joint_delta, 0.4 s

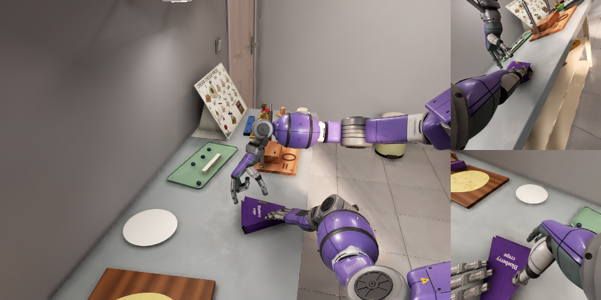R joints 68 49 -38 64 81 -74 4, 552 -329 62, -32 38 -87, 95 12 -30, 57, tips 15 -2 124, 15 96 125, 6 43 74, -10 41 66. L joints 82 3 -98 93 24 -57 61, 409 -206 5, 8 -8 -99, -69 71 -11, 30, tips 56 -104 75, 27 -144 96, 4 -153 102, -17 -145 97. Torso joints 476. Base. Camera 520 534 703, 11 -87 -48, -99 -10 -3

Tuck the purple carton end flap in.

R474496493540485513527499t501500500m500500501r500500500 L503494498487529497488485t501500500i500500500m500516514r500500501 B500500500
